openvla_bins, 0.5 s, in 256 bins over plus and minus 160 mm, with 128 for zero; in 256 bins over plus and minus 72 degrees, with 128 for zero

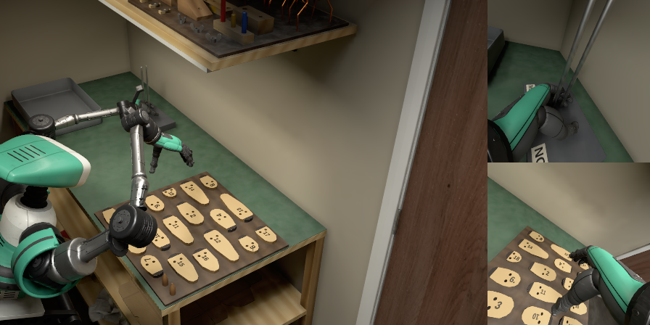R -233 8 1769, -3 83 55, 86 -26 44, 96, tips 15 -12 123, 21 106 124, 4 106 125, -13 107 122, -28 104 102. L -392 -222 2446, 67 26 69, 53 48 -70, 41, tips 15 -24 124, 25 -80 126, 8 -79 127, -10 -40 66, -21 -39 60. Base. Camera 1248, 3 -83 -56

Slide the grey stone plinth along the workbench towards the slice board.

128 128 128 128 128 128 255 128 128 128 128 128 128 128 128 128 128 128 128 128 128 128 153 152 93 128 128 128 62 128 128 128 127 136 126 127 134 126 128 128 128 128 128 128 128 127 128
